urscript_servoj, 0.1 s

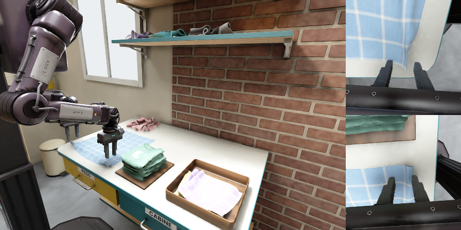R joints -36 8 -9 110 -12 -78 -67, 221 -181 61, -9 0 -100, -100 -1 9, 31. L joints -33 14 -10 109 -31 -77 -44, 220 176 60, -8 0 -100, -100 -1 8, 40. Torso joints 943. Base. Camera -242 -862 530, 79 53 -32, 56 -83 1
servoj([-0.6268, 0.1451, -0.1576, 1.9199, -0.2092, -1.3595, -1.1640]) # right
rq_move(184) # right
servoj([-0.5779, 0.2359, -0.1749, 1.9007, -0.5391, -1.3384, -0.7710]) # left
rq_move(162) # left
set_torso([0.943])
set_base([0.000, 0.000, 0.0000])

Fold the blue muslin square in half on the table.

servoj([-0.6150, 0.1152, -0.1256, 2.0072, -0.2359, -1.4298, -1.1772]) # right
rq_move(153) # right
servoj([-0.5676, 0.1656, -0.1146, 1.9834, -0.5905, -1.4230, -0.7978]) # left
rq_move(153) # left
